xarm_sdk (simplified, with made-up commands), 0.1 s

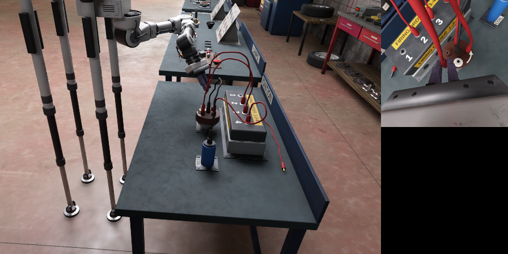R 638 -198 963, 52 -38 -77, -63 -78 -3, 14. Base. Camera 567 -1422 1502, 1 85 -53, 100 3 6
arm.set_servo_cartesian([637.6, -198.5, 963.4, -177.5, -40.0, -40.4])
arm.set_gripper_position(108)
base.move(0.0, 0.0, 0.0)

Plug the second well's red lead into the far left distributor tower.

arm.set_servo_cartesian([655.7, -217.1, 947.7, -176.8, -44.9, -46.4])
arm.set_gripper_position(0)
base.move(-0.1, -0.2, 0.0)
